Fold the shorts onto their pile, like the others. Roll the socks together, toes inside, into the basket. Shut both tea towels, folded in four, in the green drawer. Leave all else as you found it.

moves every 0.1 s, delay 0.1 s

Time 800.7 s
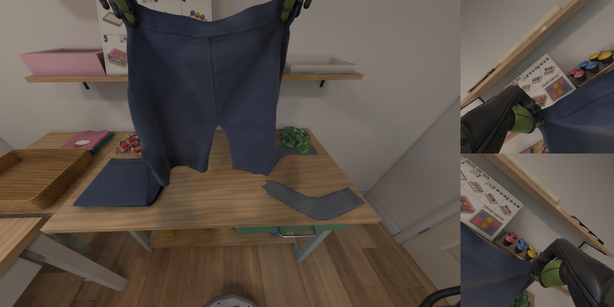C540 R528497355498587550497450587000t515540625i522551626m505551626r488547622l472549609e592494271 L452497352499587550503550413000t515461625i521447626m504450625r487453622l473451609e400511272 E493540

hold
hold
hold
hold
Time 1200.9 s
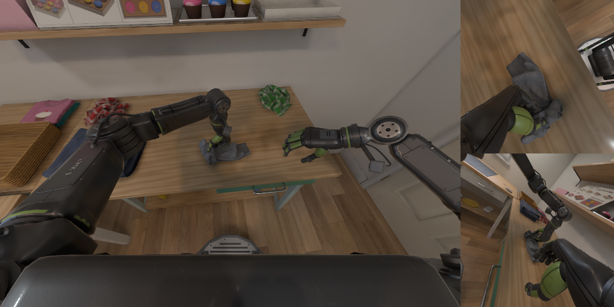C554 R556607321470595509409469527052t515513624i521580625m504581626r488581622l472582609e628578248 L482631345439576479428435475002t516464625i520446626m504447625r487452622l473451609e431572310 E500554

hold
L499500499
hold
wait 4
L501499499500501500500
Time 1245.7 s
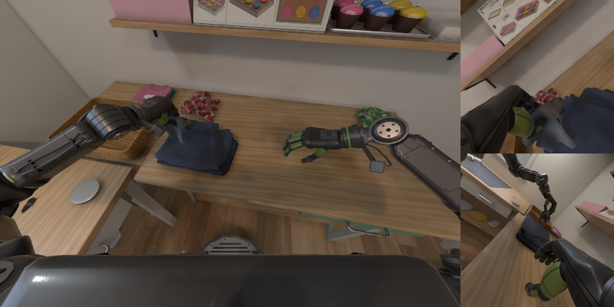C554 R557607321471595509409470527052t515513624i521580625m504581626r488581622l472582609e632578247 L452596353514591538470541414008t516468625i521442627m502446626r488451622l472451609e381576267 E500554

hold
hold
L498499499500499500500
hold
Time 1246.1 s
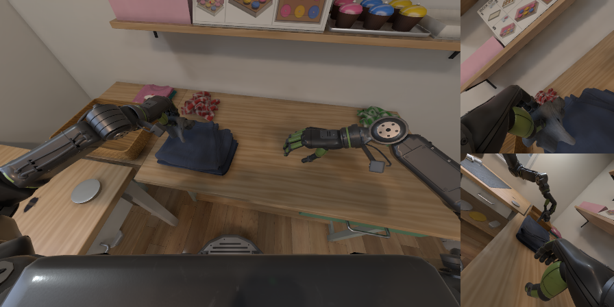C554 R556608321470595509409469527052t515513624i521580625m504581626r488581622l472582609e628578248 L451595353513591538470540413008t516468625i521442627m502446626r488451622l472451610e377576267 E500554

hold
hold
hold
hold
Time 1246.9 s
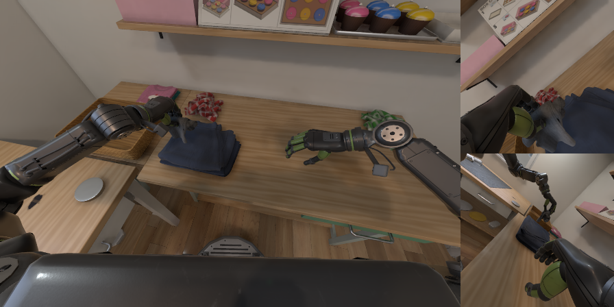C554 R560608318471595510410469531052t515513624i521580625m504581626r488581622l472582609e629578243 L456596355515591538467540415008t516468625i521442627m502446626r488451622l472451610e379576272 E502554

E595472
E591473
E566480
hold
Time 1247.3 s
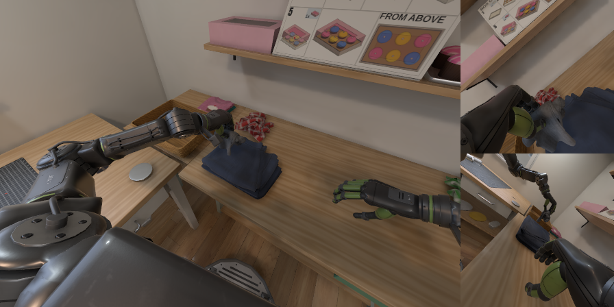C547 R588610289477595520428469562052t515513624i521580625m504581626r488581622l472582609e625581193 L505598361527591530438540433008t516468625i521442627m502446626r488451622l472451610e403578312 E524547

hold
hold
hold
hold
hold
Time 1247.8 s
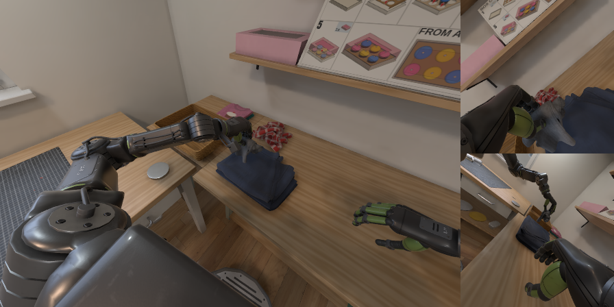C546 R593611281478595522433469568052t515513624i521580625m504581626r488581622l472582609e622581183 L516599360530591527433540438008t516468625i521442627m502446626r488451622l472451609e411579320 E529546

L492498510500498500500
L484497521500495500500
L481496525500494500500
L481496524500495500500
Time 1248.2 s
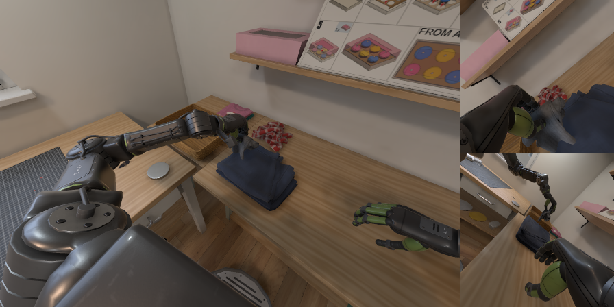C546 R593611281478595522433469568052t515513624i521580625m504581626r488581622l472582609e622581183 L512598366528592528435540435008t516468625i521442627m502446626r488451622l472451609e409578319 E529546

L481496525500495500500
L482496525500495499500
L482496524501494499500
L481496524501494500500
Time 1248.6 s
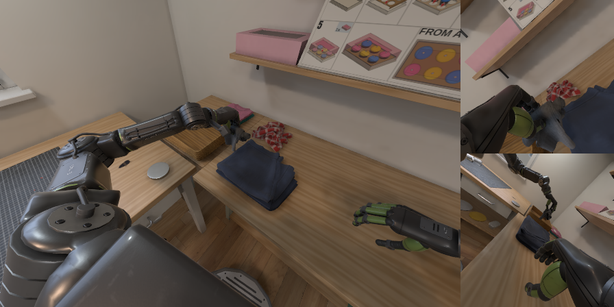C546 R593611281478595522433469568052t515513624i521580625m504581626r488581622l472582609e622581183 L504597377527591530440540431008t516468625i521442627m502446626r488451622l472451609e407575318 E529546

L482496524500495500500
L482496525500495500500
L482496524501494500500
L482496524501494500500
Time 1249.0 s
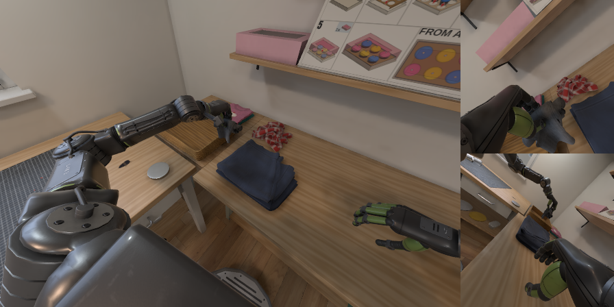C546 R593611281478595522433469568052t515513624i521580625m504581626r488581622l472582609e622581183 L496596388524591533446541426008t516468625i521442627m502446626r488451622l472451609e406574317 E529546

L483497524500495500500
L485499524500495500500
L485500524500495500500
L485500524500495500500
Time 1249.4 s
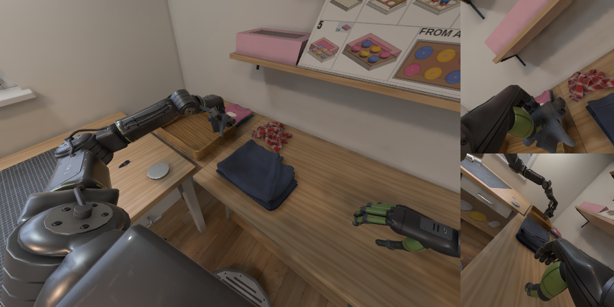C546 R593611281478595522433469568052t515513624i521580625m504581626r488581622l472582609e622581182 L489596399522591534451541423008t515468625i521442627m502446626r488451622l472451609e406573318 E529546

L485500524501495500500
L485500524501495500500
L485499524500495500500
L485499524500495500500e507496506
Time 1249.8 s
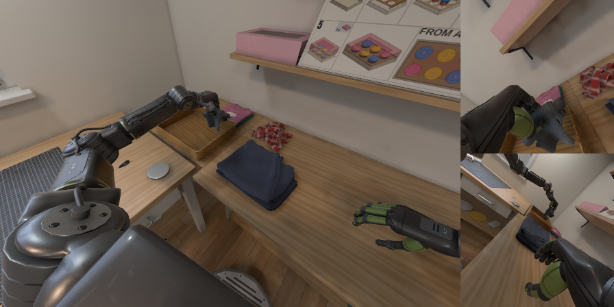C546 R593611281478595522433469568052t515513624i521580625m504581626r488581622l472582609e622581182 L483596410519591536457541420008t515468625i521443627m502446626r488451622l472451609e409574320 E529546

L485500524500495500500e508497506
L485500524501495500500
L485500523501495500500
L485500523500495500500
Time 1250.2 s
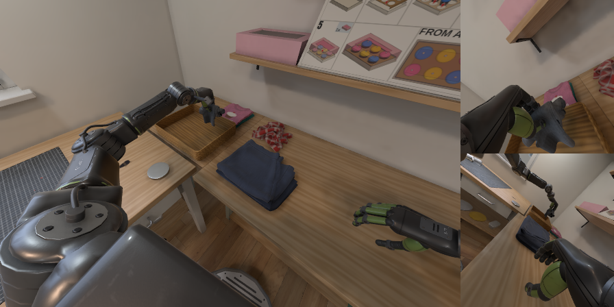C546 R593611281478595522433469568052t515513624i521580625m504581626r488581622l472582609e622581182 L476597421516591537462541417009t515468625i521443627m502446626r488451622l472451609e413573323 E529546

L487507521500495500500
L489515519500496500500
L490520517501496500500
L491520516501496500500
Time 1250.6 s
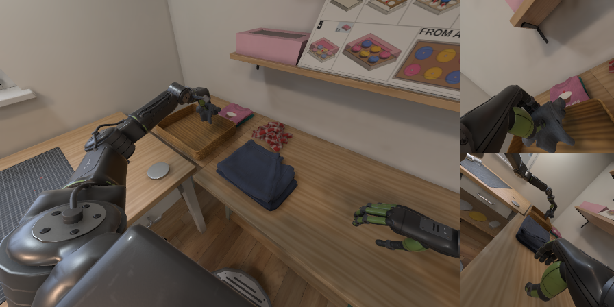C546 R593611281478595522433469568052t515513624i521580625m504581626r488581622l472582609e622581182 L471602431514592538467540414009t515468625i521443627m502446626r488451622l472451609e418574326 E529546

L493522509
L497522502
L498524499
L498524498t504462482
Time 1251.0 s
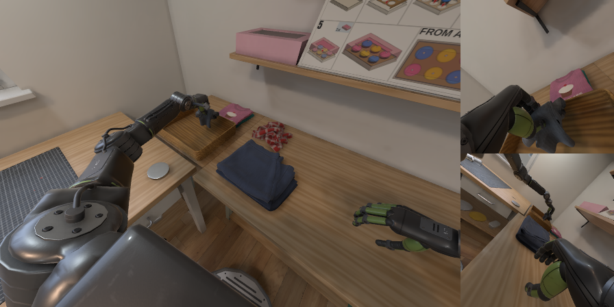C546 R593611281478595522433469568052t515513624i521580625m504581626r488581622l472582609e622581182 L468613434513591539470541414009t515468625i521443627m502446626r488451622l472451609e422579326 E529546

L497524495
L497521492r500504498
L498512494
L499503497
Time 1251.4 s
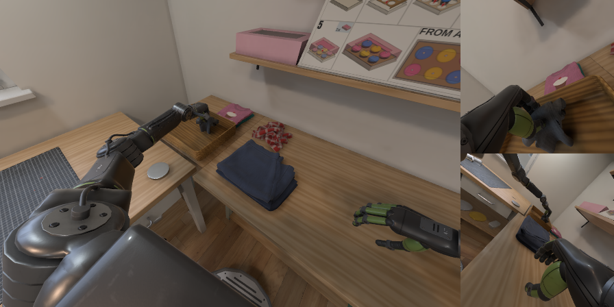C546 R593611281478595522433469568052t515513624i521580625m504581626r488581622l472582609e622581182 L467622432513591539470541414009t515468625i521443627m502446626r488451622l472451609e422582325 E529546

hold
hold
hold
hold
hold
L500498499
hold
L500498499
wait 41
L498499495
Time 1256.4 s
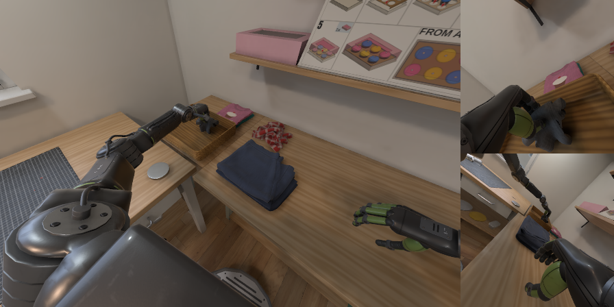C546 R593611281478595522433469568052t515513624i521580625m504581626r488581622l472582609e622581182 L467622432513591539470541414009t515468625i521443627m502446626r487451622l472451609e421582324 E529546

L497500492500500499500
L497501491
L498501490
L497500490
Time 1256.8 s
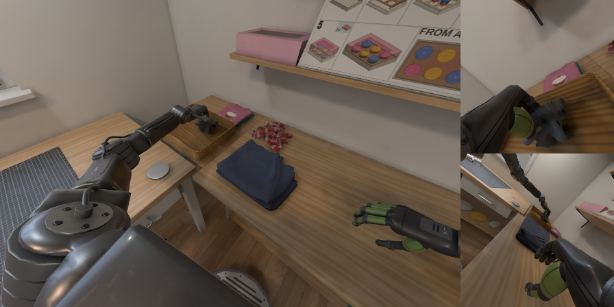C546 R593611281478595522433469568052t515513624i521580625m504581626r488581622l472582609e622581182 L467623430514591539470541414009t515468625i521443627m502446626r487451622l472451609e419583323 E529546

L496501491499500500500
L497502491
L497503490
L497503491
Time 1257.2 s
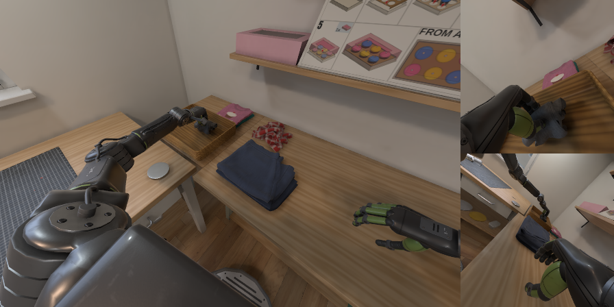C546 R593611281478595522433469568052t515513624i521580625m504581626r488581622l472582609e622581182 L465624426514592538470540414009t515468625i521443627m502446626r487451622l472451609e415583321 E529546

L497503491
L497503491
L497504491
L498504492501500499500
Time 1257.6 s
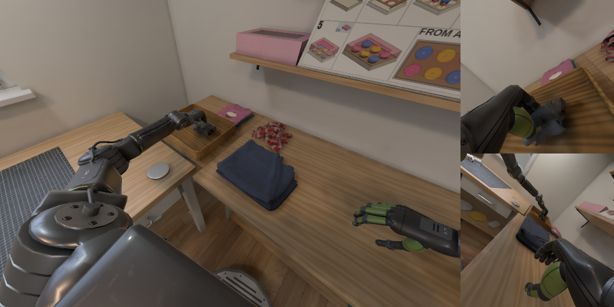C546 R593611281478595522433469568052t515513624i521580625m504581626r488581622l472582609e622581182 L464626423514592538470540414009t515468625i521443627m502446626r487451622l472451609e412584318 E529546

L498504492
L497504492501500500500
L497505493502500500500
L497506493502499499500
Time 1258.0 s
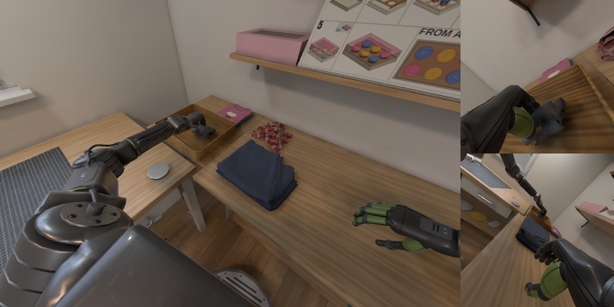C546 R593611281478595522433469568052t515513624i521580625m504581626r488581622l472582609e622581182 L463628420514591539470542414009t515468625i521443627m502446626r487451622l472451609e409584316 E529546

L498505493
L498506493502500499500
L498506493
L498507493502500499500
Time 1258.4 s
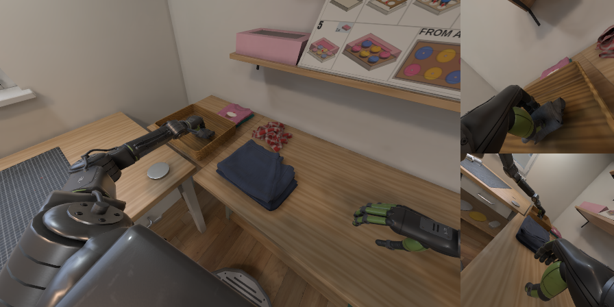C546 R593611281478595522433469568052t515513624i521580625m504581626r488581622l472582609e622581182 L462631417515590542470544415009t515468625i521443627m502446626r487451622l472451609e408587313 E529546

L498506494
L499505495501500500500
L499501498501500500500
hold
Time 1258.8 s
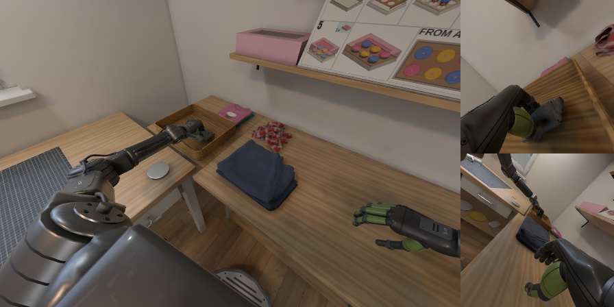C546 R593611281478595522433469568052t515513624i521580625m504581626r488581622l472582609e622581183 L462634415516588544470547417009t515468625i521443627m502446626r487451622l472451609e407589311 E529546

L499500499500499500500
hold
hold
hold
